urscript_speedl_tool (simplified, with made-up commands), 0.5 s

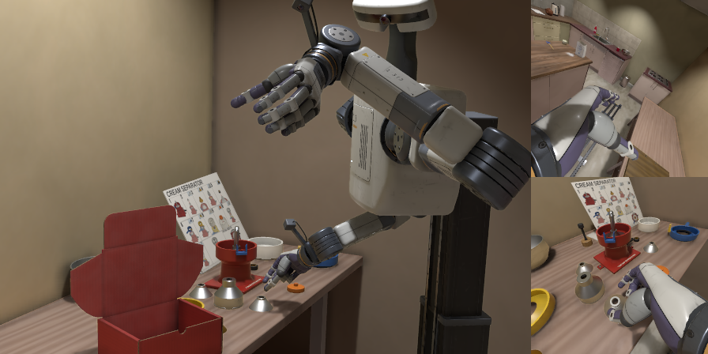R 25 650 1986, -65 76 -5, -6 1 100, 29, tips 15 16 124, 15 77 125, 6 44 74, -10 40 66, -21 39 59. L -19 97 1116, -84 46 -29, -33 -1 94, 96, tips 15 12 123, 21 -106 124, 4 -106 125, -13 -107 122, -28 -104 102. Base. Camera 723, 1 18 98, 100 -3 0

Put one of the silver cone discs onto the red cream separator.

right: speedl(in_tool([-0.014, 0.006, 0.015, -0.03, -0.02, 0.02]), a=5)
right: rq_move(181)
right: set_thumb([0.001, 0.005, 0.000])
right: set_index([-0.001, -0.004, 0.000])
right: set_middle([0.000, 0.000, 0.000])
right: set_ring([0.000, 0.000, 0.000])
right: set_little([0.000, 0.000, 0.000])
left: speedl(in_tool([0.000, 0.000, 0.000, 0.00, 0.00, 0.00]), a=5)
left: rq_move(0)
left: set_thumb([0.000, 0.000, 0.000])
left: set_index([0.000, 0.000, 0.000])
left: set_middle([0.000, 0.000, 0.000])
left: set_ring([0.000, 0.000, 0.000])
left: set_little([0.000, 0.000, 0.000])
set_base([0.000, 0.000, 0.000])
